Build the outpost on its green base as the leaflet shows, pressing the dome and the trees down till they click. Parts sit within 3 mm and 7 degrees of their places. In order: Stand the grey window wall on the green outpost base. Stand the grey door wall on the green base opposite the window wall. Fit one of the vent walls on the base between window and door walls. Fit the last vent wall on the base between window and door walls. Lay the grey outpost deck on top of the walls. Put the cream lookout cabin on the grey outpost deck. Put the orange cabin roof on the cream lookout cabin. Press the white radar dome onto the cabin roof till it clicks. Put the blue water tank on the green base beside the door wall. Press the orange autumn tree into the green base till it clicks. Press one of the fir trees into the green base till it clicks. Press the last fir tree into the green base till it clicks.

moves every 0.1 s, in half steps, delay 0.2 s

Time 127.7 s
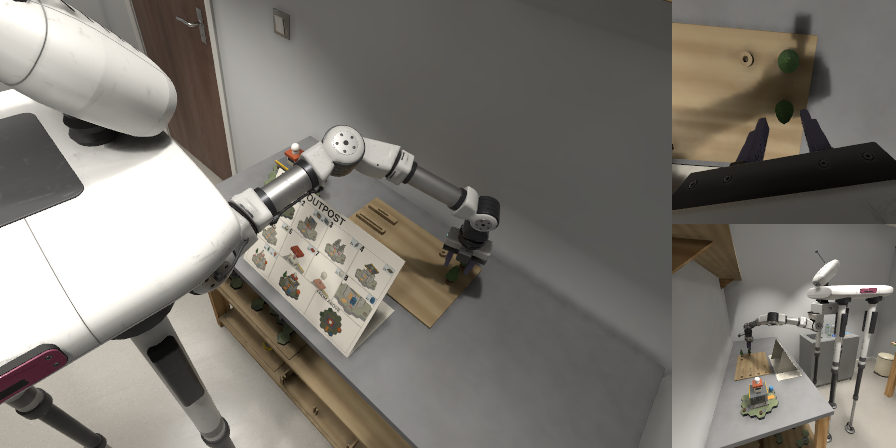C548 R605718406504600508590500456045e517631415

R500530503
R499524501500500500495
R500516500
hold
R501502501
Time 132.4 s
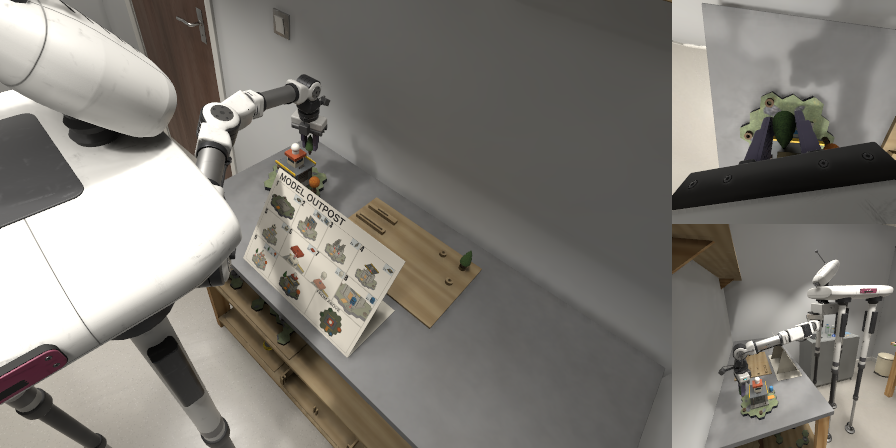C548 R493712526504600508591499459030e447643443

R501524501
R501510499
R501502499
hold
R500500500
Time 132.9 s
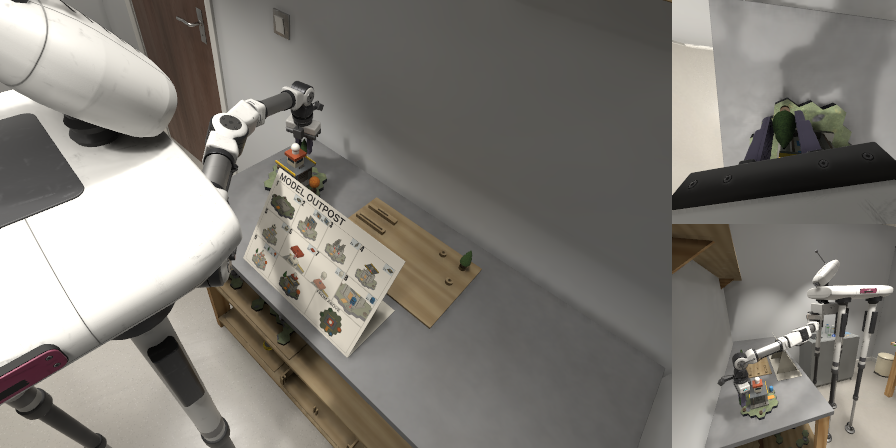C548 R491718528504600508591500459030e448646444

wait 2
R500512500
R500524497499500501500
R500530497
R500526500
R500518500
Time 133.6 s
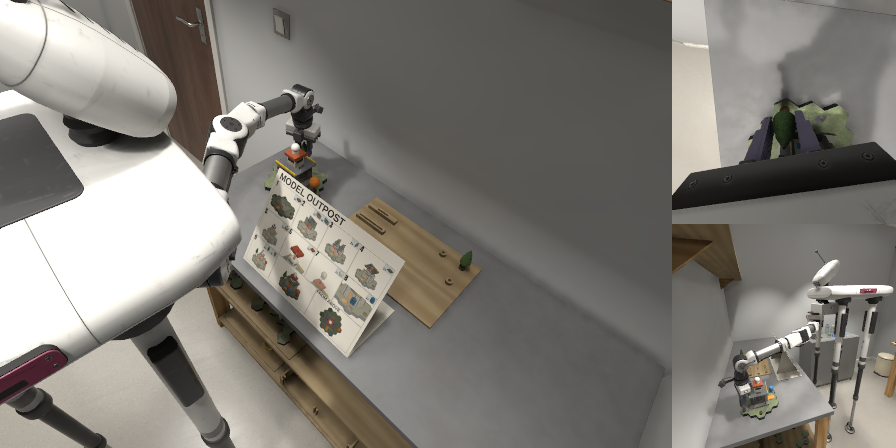C548 R491722528503600507591500459030e448648444

R500512500
R500514500
R500520500
R500530500
R500536500
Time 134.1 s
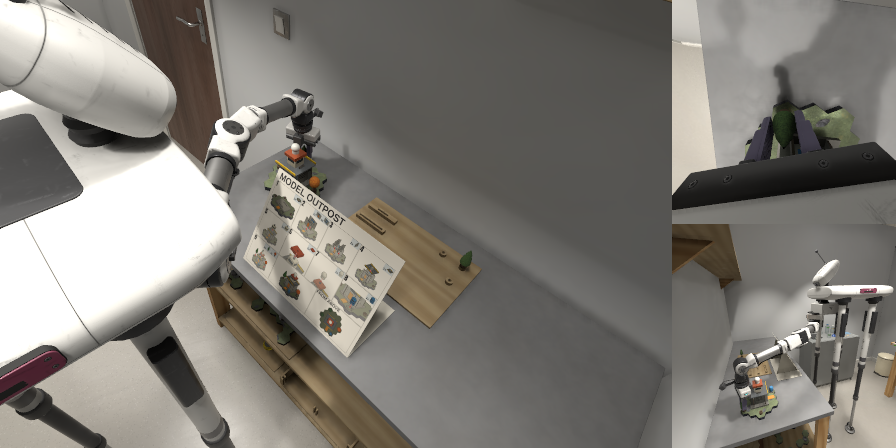C548 R491725528503600508591500459030e449650444

R500538500
R500534500
R500520500
R500504500
R500496500
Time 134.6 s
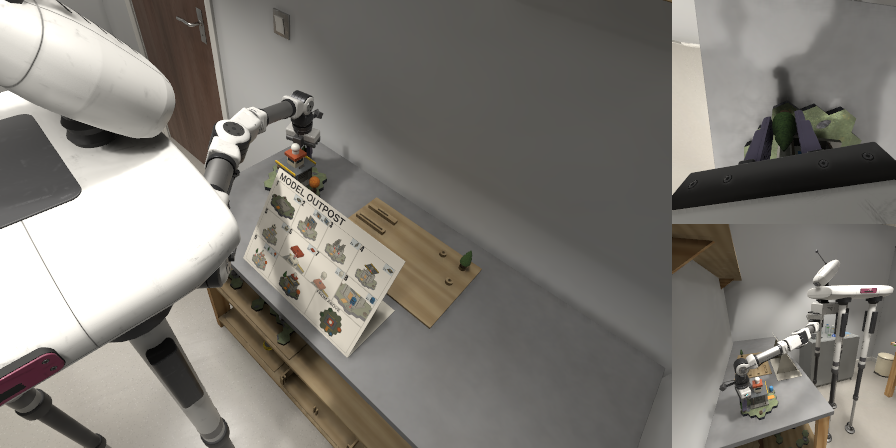C548 R491726528504600508591500459031e449651444

R500488500
hold
R500488500
hold
hold
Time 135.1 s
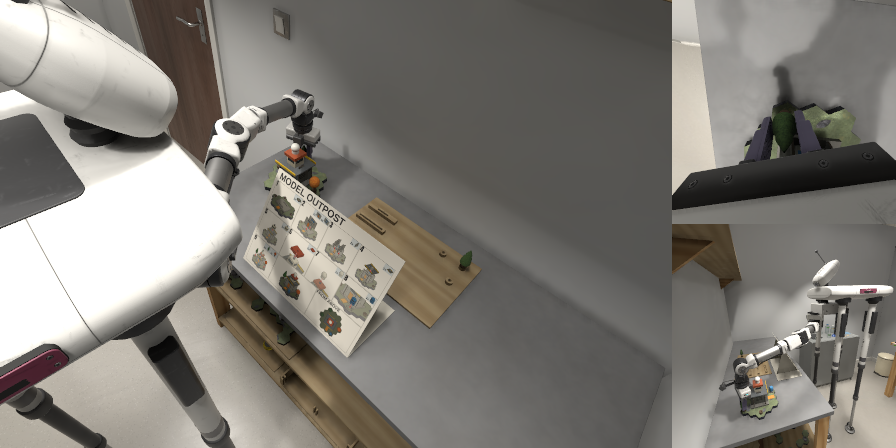C548 R491725528503600507591500459031e449650444

hold
R499498501
R499500501500500500510
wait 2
R500496500
hold
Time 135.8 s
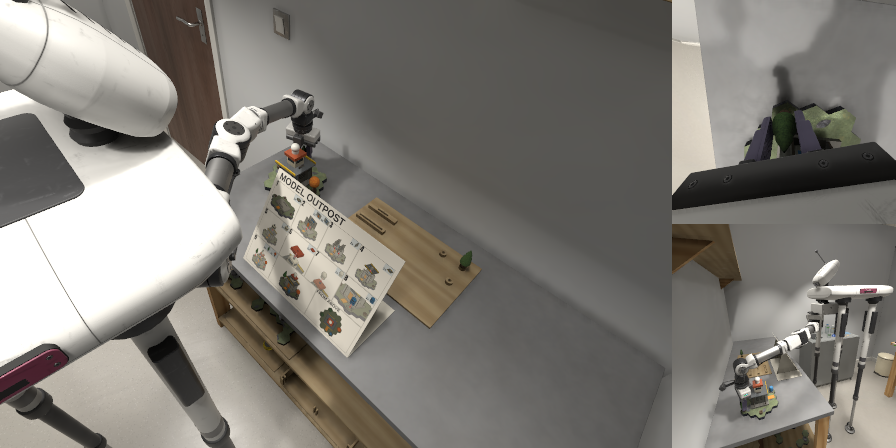C548 R491725528503600507591500459030e449650444

hold
R500498500
R500474497
R499444496
R499414496
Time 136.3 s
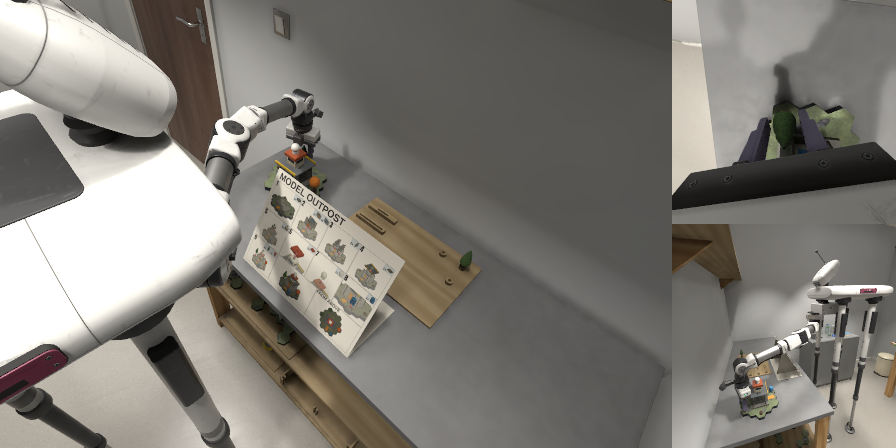C548 R491723528503600507591500459040e449649444

R503400492500500497505
R527414473503504497500
R551440452507510496500
R572466433508514494500
R581482428510514493500
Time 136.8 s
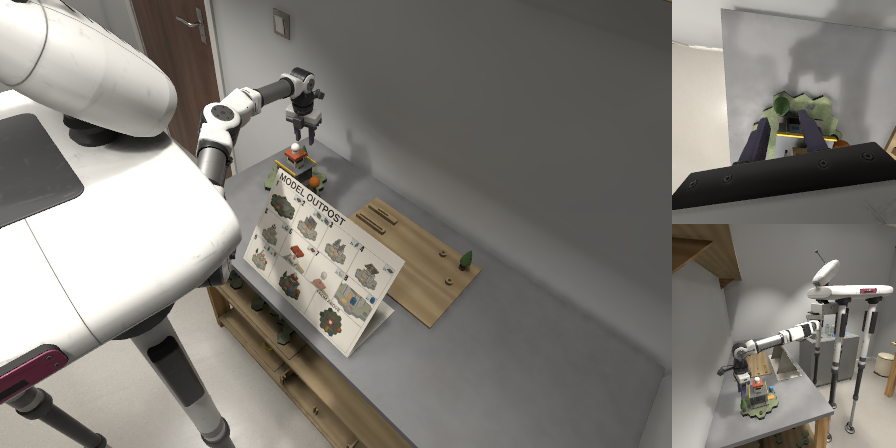C548 R494703524505599509590500457046e442635442

R586492425511516492500
R588494424511516492500
R585494424511516492500
R586494425511514492500
R586496425511514492500e517470494
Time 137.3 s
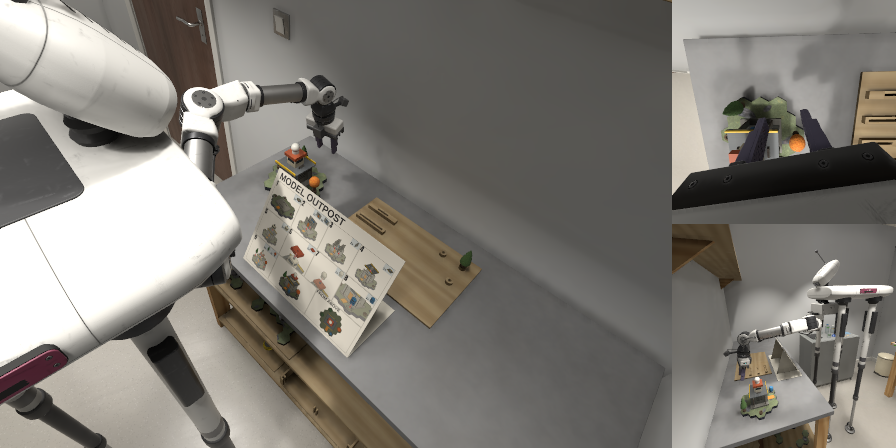C548 R515699505513597518584499445045e437627439

R586498425511516492500e521474496
R585500424511516492500e524484499
R586502422510516490500e530490501
R588502424510516490500
R588504424510516490500e535510507
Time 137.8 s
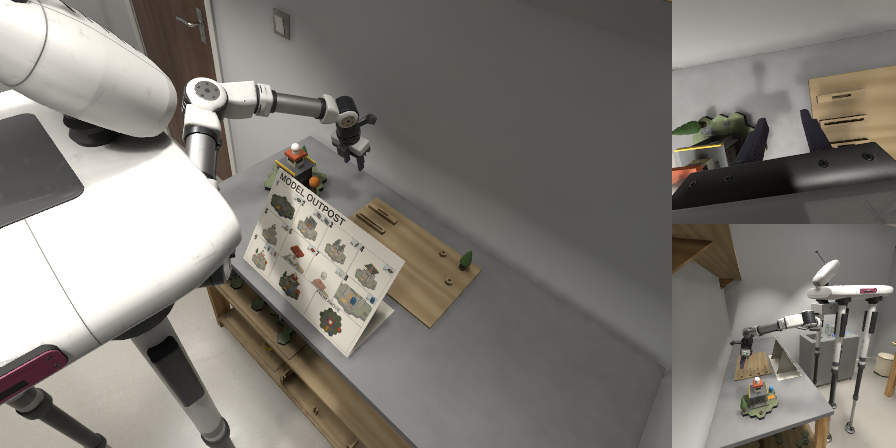C548 R538699485523594526575500434045e443621439

R586504422510516490500e535526510
R585504424508514489500e540522508
R585502424508514489500
R586502422508516489500
R586506422508516489500
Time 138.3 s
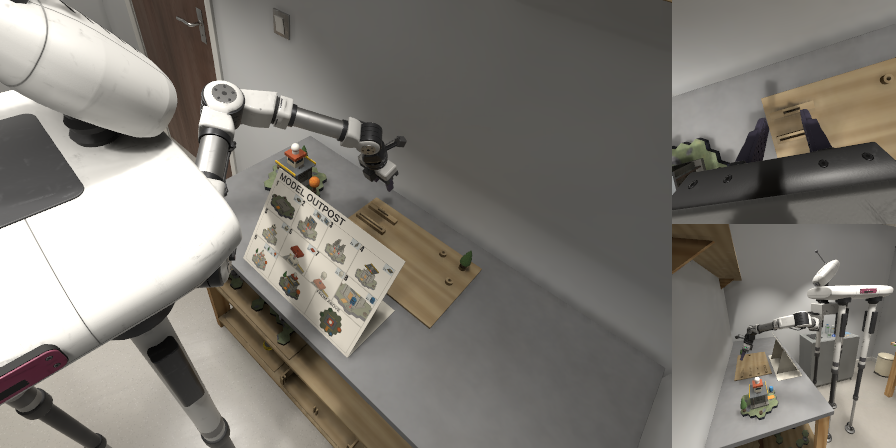C548 R563699464537588530565499424045e453624440

R588508424508516489500
R586510422508516489500
R586510422507516487500
R585512421507514487500
R585512424507514487500
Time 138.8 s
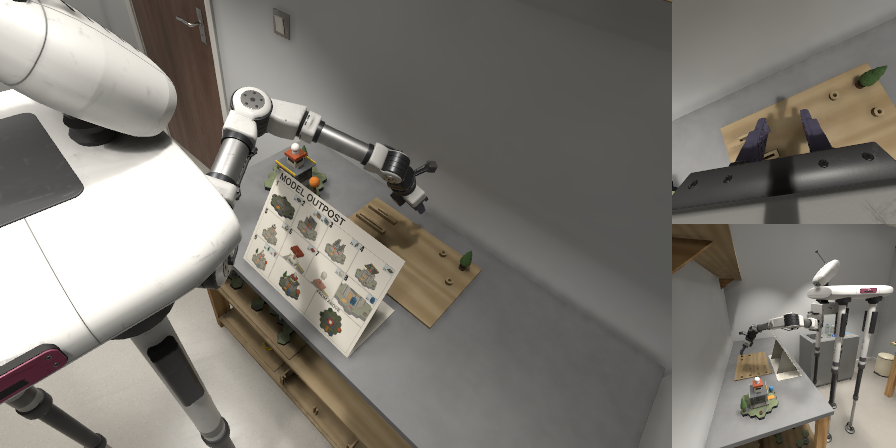C548 R585701443550581530553499415045e470628440

R585514424507516487500
R585514424507516487500e569528482
R579520426507514487500e571530477
R571526435506512489500e561534479
R544538459504508493500
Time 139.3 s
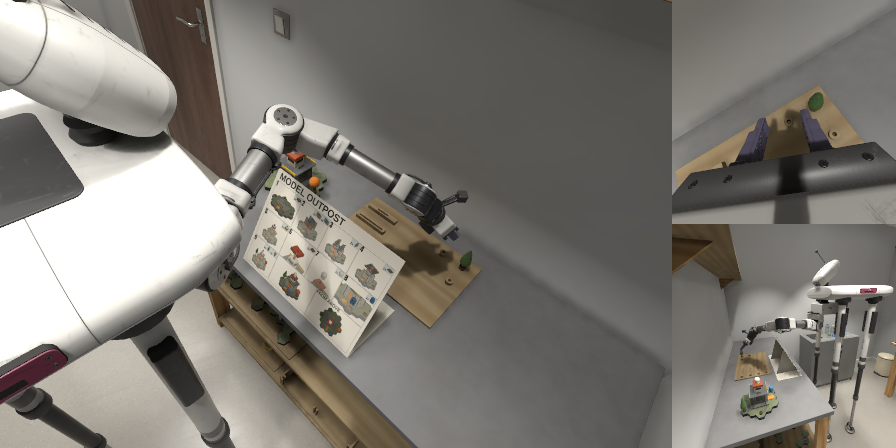C548 R607705423563573528541500409045e489636436

R517542483
R501530499
R499514501
hold
hold
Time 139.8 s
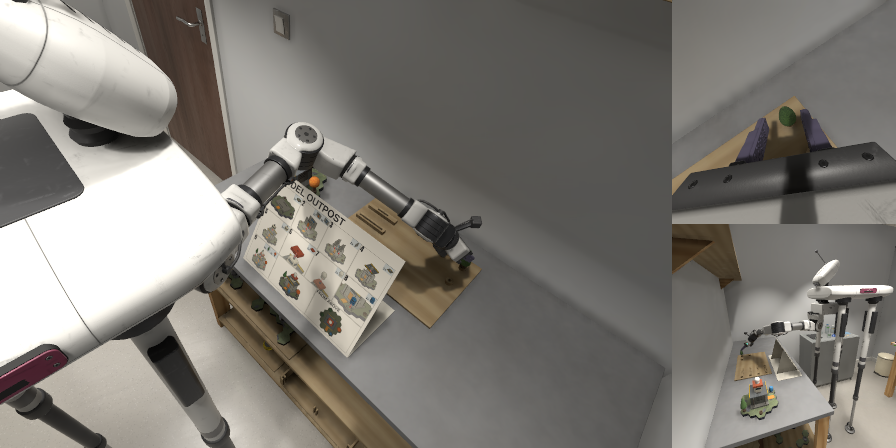C548 R613713418566570527537500407045e494643434

hold
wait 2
Re504482496
Re511456489
Re518442482
R501498499e521436476
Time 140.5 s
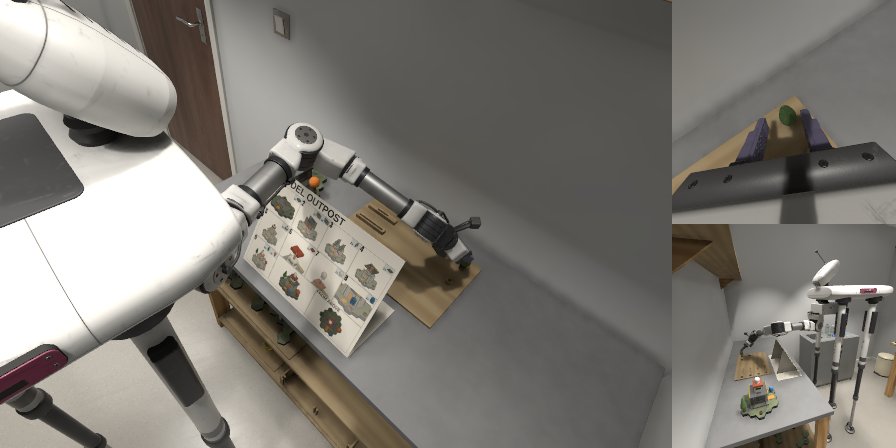C548 R613713418566570527537500407045e495639433

Re523438472
Re521448473
hold
Re504486493
hold
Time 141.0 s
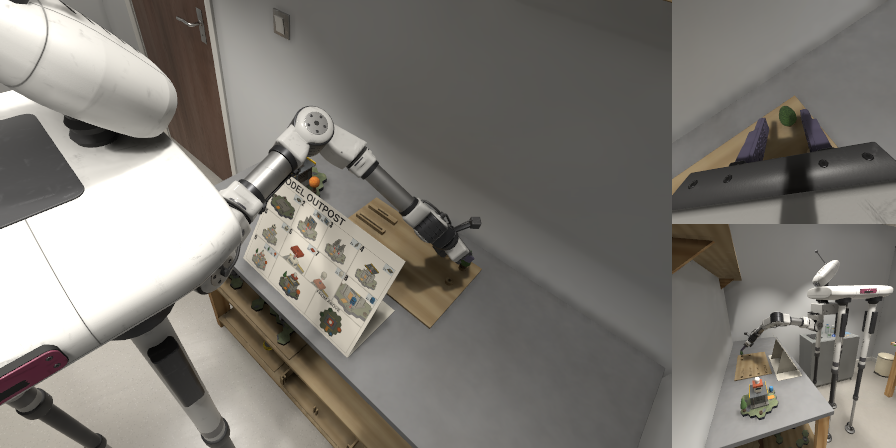C548 R613713418566570527537500407045e500626427

hold
R501502501
R511522503e501538510
R520542506e508562511
R521550507
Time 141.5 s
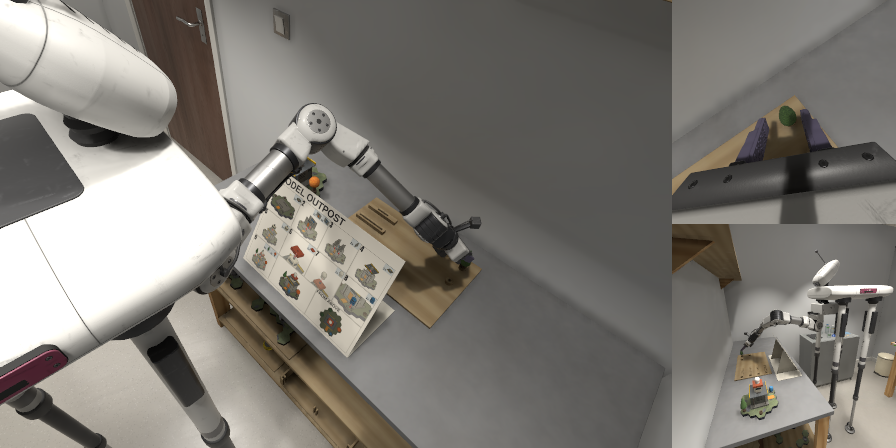C548 R613713418566570527537500407045e501628428

R520542506
R516532504
R511526506500500500495
R507516504
hold
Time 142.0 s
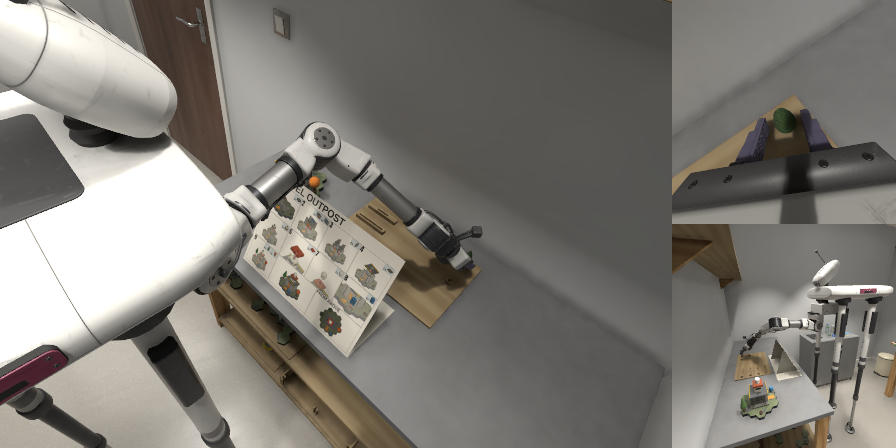C548 R618724420566571527537500407045e504639428

R501500499
R500500500500500500495
R500502500500500500495
R500502500500500500495
R500500500500500500495
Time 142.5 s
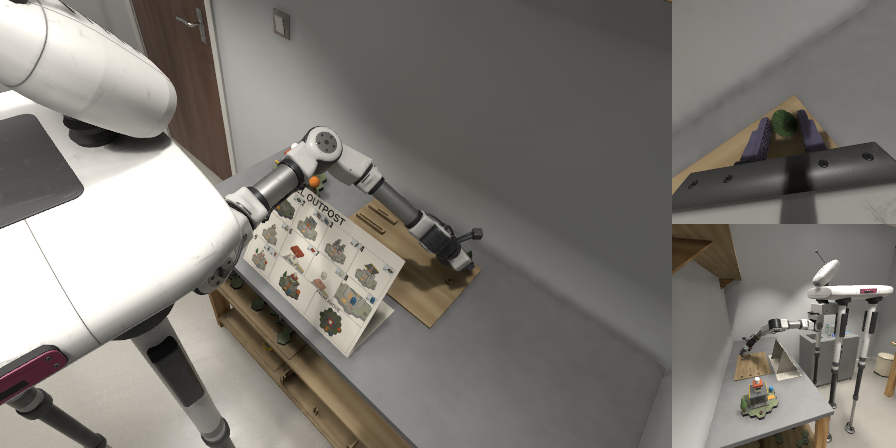C548 R619725420566571527537500407035e505640428

R500500500500500500495
hold
R500500500500500500495
R500494500
R500470500
R497442500e492450497
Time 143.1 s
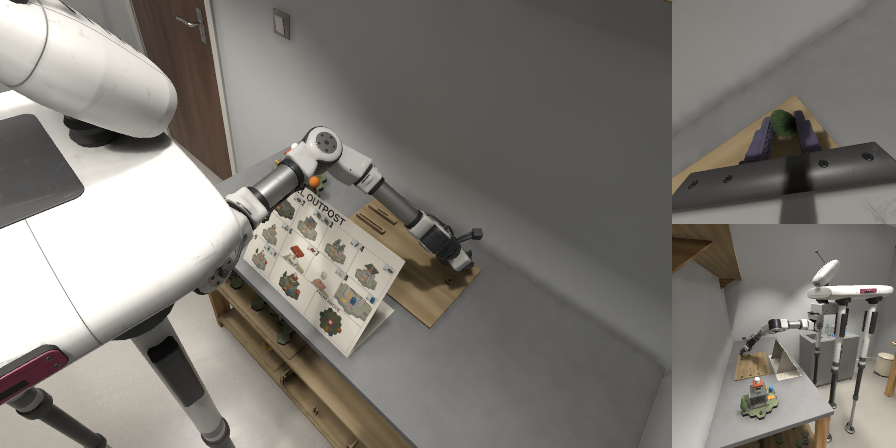C548 R619725420566571527537500407030e505640428

R493412504e480426497
R487394510e466432506
R482386513e451448516
R476388516e443468523
R467394524e436480527
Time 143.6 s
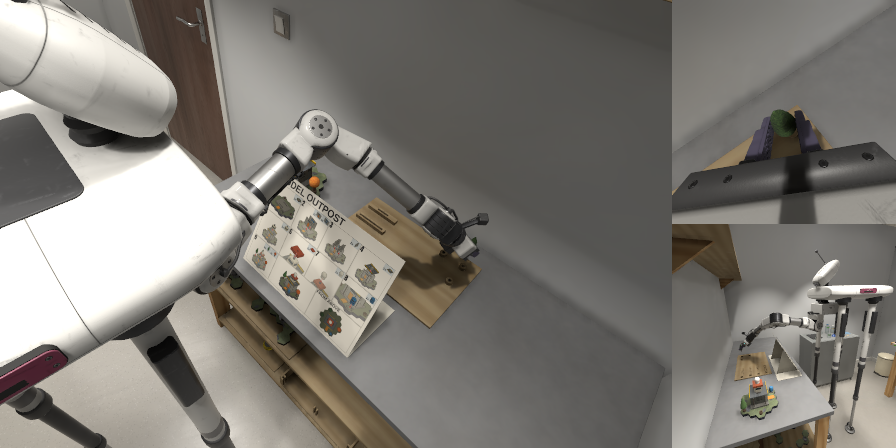C548 R617703421566571527538500407030e498625429

R456402533499500499500e426496534
R436420544e414500535
R422440555e405490530
R412464562e398500528
R407480565e397516527
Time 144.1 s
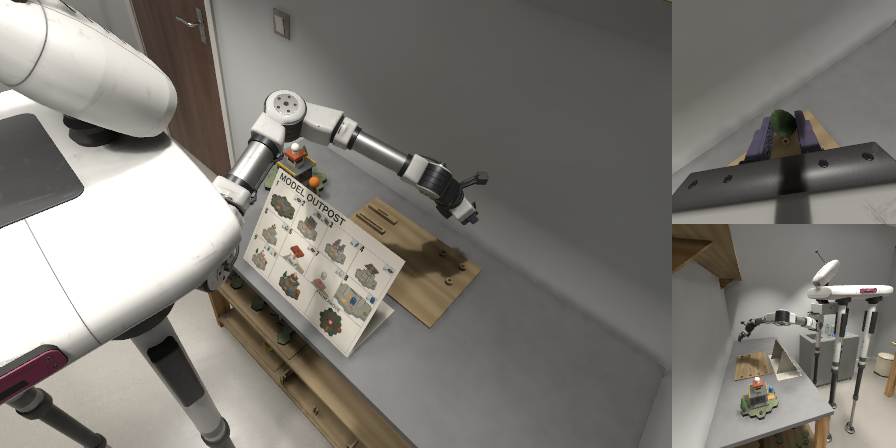C548 R605681429566570527538500407030e477622436

R402494567e394520521
R404498568500498500500e397506510
R405500567e400500501
R404502565e401500494
R404502565
